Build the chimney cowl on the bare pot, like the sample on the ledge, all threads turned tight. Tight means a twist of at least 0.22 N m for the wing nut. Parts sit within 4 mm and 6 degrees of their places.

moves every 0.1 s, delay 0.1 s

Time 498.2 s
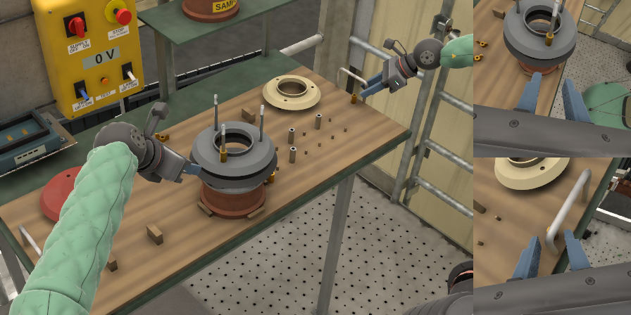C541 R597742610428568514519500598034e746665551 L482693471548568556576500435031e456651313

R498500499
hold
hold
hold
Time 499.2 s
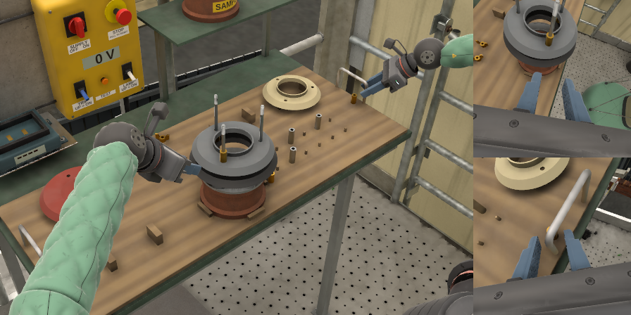C541 R597742610428568514519500598034e746665550 L482693471548568556576500435031e456651313

R498501500
hold
hold
hold
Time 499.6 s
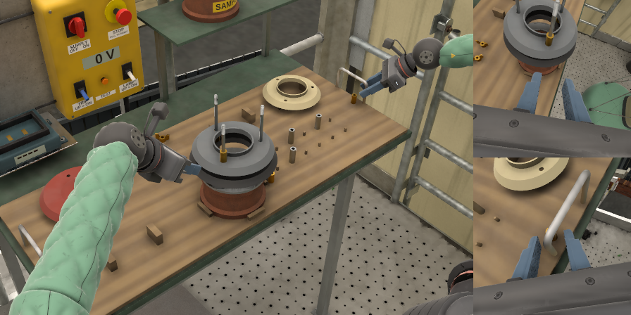C541 R597742611428568514519500598034e745665551 L482693471548568556576500435031e456651313

hold
R502497497
R504496497
R502497498
R498500499
hold
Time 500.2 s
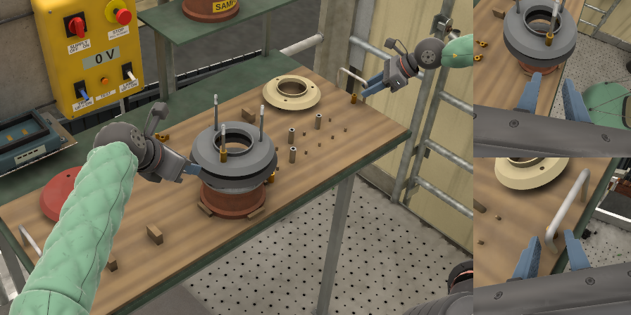C541 R598742610428568514519500598034e746666550 L482693471548568556576500435031e456651313

hold
hold
hold
hold
R502497499
